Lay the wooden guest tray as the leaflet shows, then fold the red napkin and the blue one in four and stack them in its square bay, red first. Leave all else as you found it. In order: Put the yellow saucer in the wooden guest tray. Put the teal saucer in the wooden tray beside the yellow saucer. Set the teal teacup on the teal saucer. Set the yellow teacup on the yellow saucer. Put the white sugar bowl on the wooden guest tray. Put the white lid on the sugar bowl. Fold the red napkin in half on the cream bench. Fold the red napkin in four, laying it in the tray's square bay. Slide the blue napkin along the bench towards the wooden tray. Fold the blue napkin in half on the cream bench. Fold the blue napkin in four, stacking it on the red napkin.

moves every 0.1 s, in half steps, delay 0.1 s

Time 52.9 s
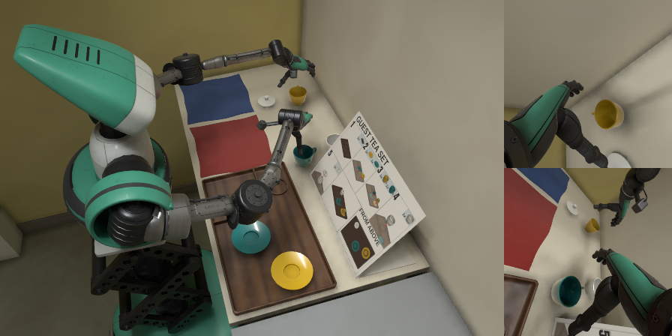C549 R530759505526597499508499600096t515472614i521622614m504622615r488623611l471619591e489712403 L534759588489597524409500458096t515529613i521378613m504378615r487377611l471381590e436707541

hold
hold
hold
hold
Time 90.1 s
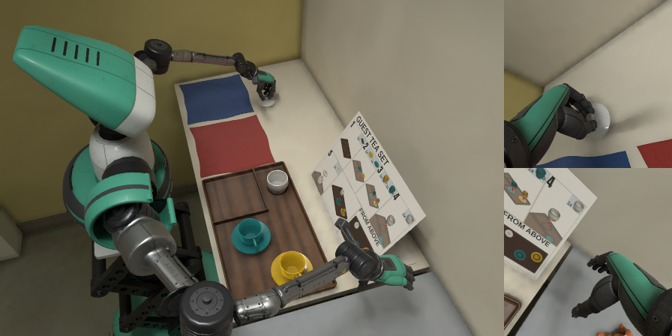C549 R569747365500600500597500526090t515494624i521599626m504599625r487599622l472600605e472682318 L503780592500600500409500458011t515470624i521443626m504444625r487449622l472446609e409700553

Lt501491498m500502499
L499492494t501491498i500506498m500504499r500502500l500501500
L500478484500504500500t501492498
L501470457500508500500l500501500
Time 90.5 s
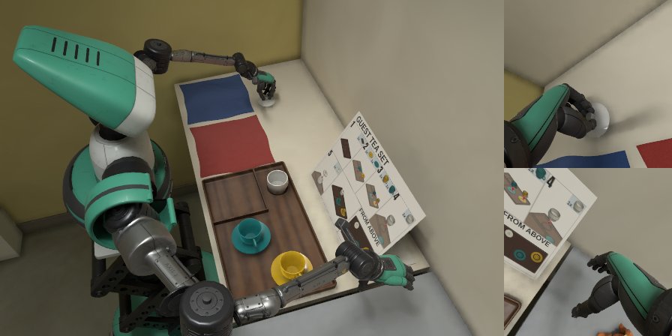C549 R569747365500600500597500526090t515494624i521599626m504599625r487599622l472600605e472682318 L503780592500600500409500458010t515468624i521443626m504443626r487450622l472447609e408700553

L505472423500514500500
L506480399500516500500
L506482389500518500500t501490497i499507497m500504498
L505484386498520500500t501489497
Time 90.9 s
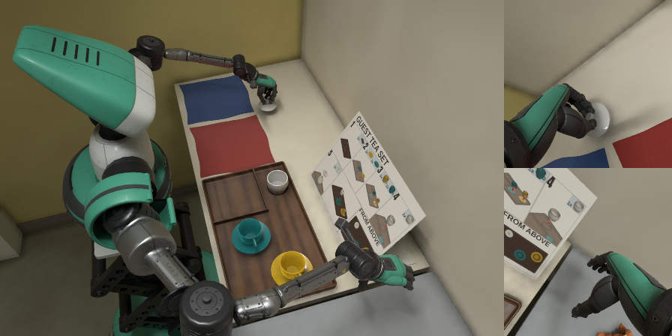C549 R569747365500600500597500526090t515494624i521599626m504599625r487599622l472600605e472682318 L504775576500600500406501467010t515468624i521443626m504444626r487450622l472448609e403697554

L505484386498520500500t501488497
L505484386498520502500m501504498
L505482386500518502500e504492501
L507484385500518500500
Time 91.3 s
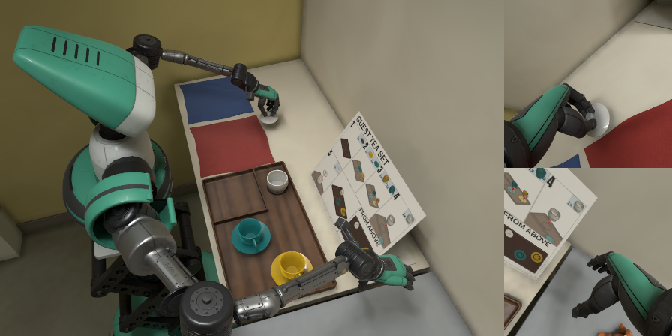C549 R569747365500600500597500526090t515494624i521599626m504599625r487599622l472600605e472682318 L505771550500600500402500482009t515468624i521443625m504444626r487450622l472448609e400696554

L507482385500520500500
L505484386498520502500
L505484386498520500500
L507484387498520500500
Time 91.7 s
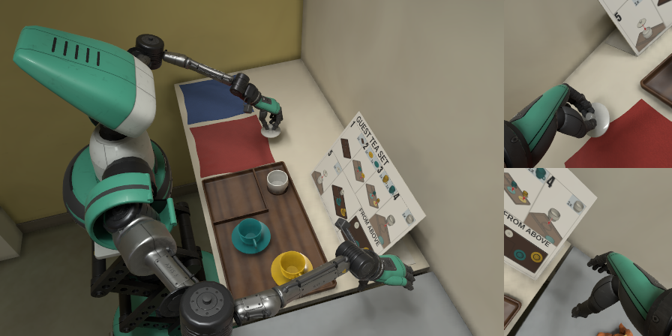C549 R569747365500600500597500526090t515494624i521599626m504599625r487599622l472600605e472682318 L506768530500600500400500493009t515468624i521443625m504444626r487450622l472448609e403696554

L505484386500520500500
L505484386500518500500e545504492
L505484386500518500500
L507482387500520500500
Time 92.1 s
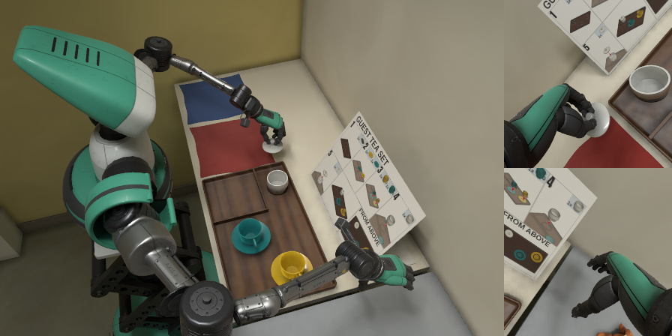C549 R569747365500600500597500526090t515494624i521599626m504599625r487599622l472600605e472682318 L507765507501600500400501507009t515468624i521443625m504443626r487450622l472448609e410698553

L505484386498520502500
L506484389498520502500
L505484393500518500500e565508474
L503492411500514500500
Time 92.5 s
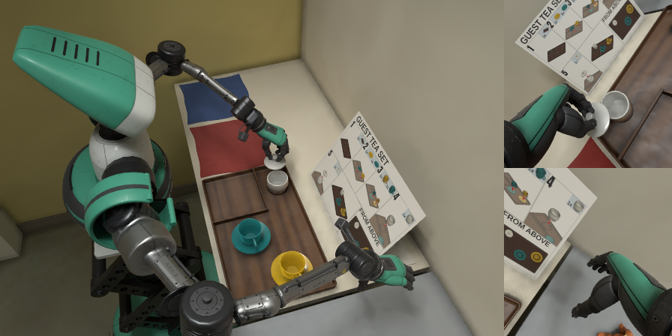C549 R569747365500600500597500526090t515494624i521599626m504599625r487599622l472600605e472682318 L508762482500600500402500522009t515468624i521443625m504443626r487450622l472448609e425701548

L503508441500510500500
L500518471
L500514490
hold
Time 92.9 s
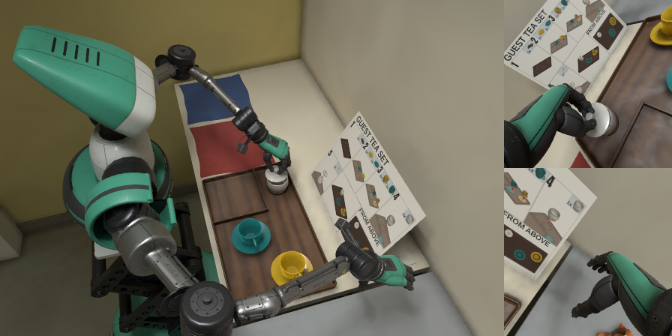C549 R569747364500600500597500526090t515494624i521599626m504599625r487599622l472600605e472682318 L508763474500600500403500526009t515468624i521443625m504443626r487450622l472448609e430702545

hold
hold
L500502500
L500506500
L500508500
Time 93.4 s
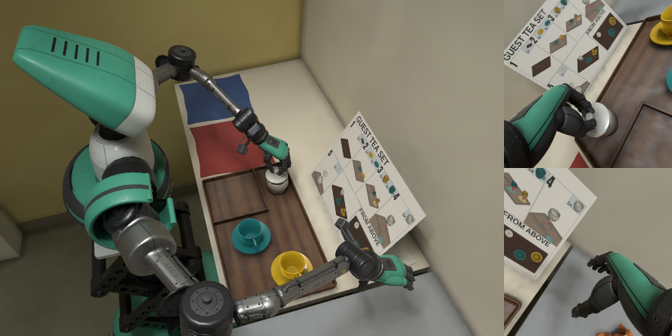C549 R569747364500600500597500526090t515494624i521599626m504599625r487599622l472600605e472682318 L509764474500600500403500526009t515468624i521443625m504443626r487450622l472448609e430703545

L500510500
L500510498
L500512498
L500510500
